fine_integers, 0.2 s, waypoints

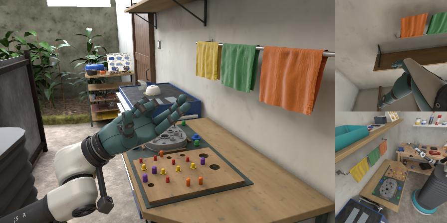R 548 -278 409, 38 -56 74, 84 54 -3, 96, tips 15 -12 123, 24 105 124, 6 106 125, -10 40 66, -22 39 60. Base. Camera 523 -682 535, 10 95 -31, 99 -11 -2
54758,-27839,40852,3502,6929,-9625,9600,1507,-1228,12299,2370,10540,12434,607,10631,12533,-1023,3973,6629,-2155,3900,5989,0,0,0

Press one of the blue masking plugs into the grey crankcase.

56192,-27415,38135,3331,9082,-6950,9600,1492,-1201,12307,2374,10542,12433,543,10631,12533,-1038,3982,6694,-2093,3886,6068,1,0,0
